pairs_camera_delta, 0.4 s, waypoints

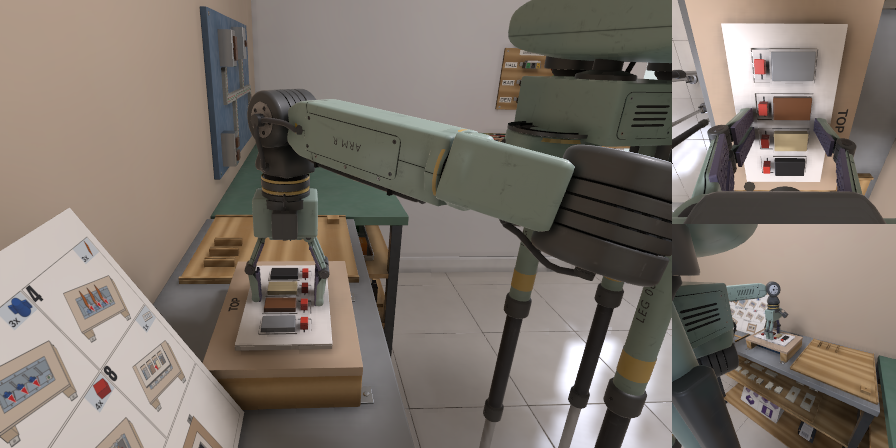R -70 96 617, -2 93 37, -100 0 -6, 77. Base. Camera 405, 2 -93 -37

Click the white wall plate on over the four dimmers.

position x=-1 y=+15 z=+7 rotation rx=+0.0 ry=+0.1 rz=-0.1 grip=-1 | base forward=+0 left=+0 turn_left=+0.0
